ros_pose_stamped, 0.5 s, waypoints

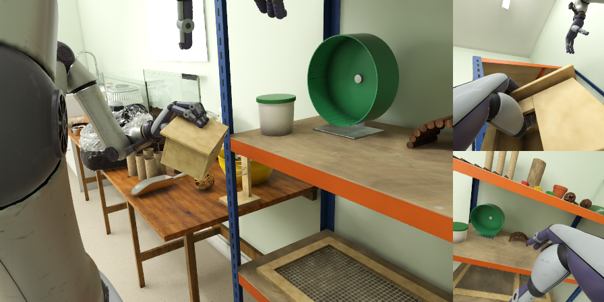R 289 -233 1334, 37 23 -90, 91 -28 31, 106, tips 16 -12 136, 28 115 137, 5 116 138, -18 116 134. L 440 159 1093, 53 -80 -27, -14 23 -96, 2, tips 16 -43 134, 23 -60 137, 5 -63 136, -13 -65 133. Camera -8 -684 1314, 51 81 -29, 84 -54 -6
right_pose: {position: {x: 0.2889, y: -0.2332, z: 1.3341}, orientation: {x: 0.768, y: 0.600, z: 0.223, w: 0.024}}
right_gripper: {position: 0.1056}
right_thumb: {thumb_x: 0.0164, thumb_y: -0.0122, thumb_z: 0.1357}
right_index: {index_x: 0.0284, index_y: 0.1147, index_z: 0.1373}
right_middle: {middle_x: 0.0055, middle_y: 0.1158, middle_z: 0.1379}
right_ring: {ring_x: -0.0176, ring_y: 0.1158, ring_z: 0.1339}
left_pose: {position: {x: 0.4404, y: 0.1595, z: 1.0928}, orientation: {x: -0.223, y: 0.764, z: -0.578, w: 0.178}}
left_gripper: {position: 0.0021}
left_thumb: {thumb_x: 0.0164, thumb_y: -0.0430, thumb_z: 0.1345}
left_index: {index_x: 0.0232, index_y: -0.0602, index_z: 0.1372}
left_middle: {middle_x: 0.0055, middle_y: -0.0630, middle_z: 0.1359}
left_ring: {ring_x: -0.0131, ring_y: -0.0655, ring_z: 0.1328}

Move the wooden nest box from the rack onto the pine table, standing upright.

right_pose: {position: {x: 0.2889, y: -0.2331, z: 1.3342}, orientation: {x: 0.768, y: 0.600, z: 0.223, w: 0.025}}
left_pose: {position: {x: 0.4261, y: 0.2671, z: 1.0314}, orientation: {x: -0.286, y: 0.740, z: -0.567, w: 0.222}}
left_gripper: {position: 0.0000}
left_thumb: {thumb_x: 0.0188, thumb_y: -0.0584, thumb_z: 0.1289}
left_index: {index_x: 0.0223, index_y: -0.0482, index_z: 0.1323}
left_middle: {middle_x: 0.0055, middle_y: -0.0581, middle_z: 0.1338}
left_ring: {ring_x: -0.0131, ring_y: -0.0617, ring_z: 0.1309}
